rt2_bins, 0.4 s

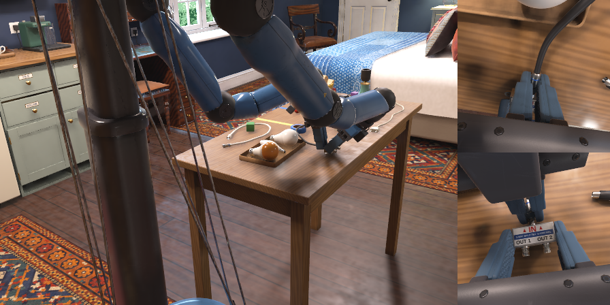R 597 36 32, -21 61 -76, 94 33 0, 54. L 583 75 25, 6 -20 -98, 95 32 -1, 11. Base. Camera -383 -887 559, 49 78 -38, 84 -55 -5

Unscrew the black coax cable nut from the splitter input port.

0 128 128 128 128 128 128 135 129 129 127 108 186 126 235 128 128 128
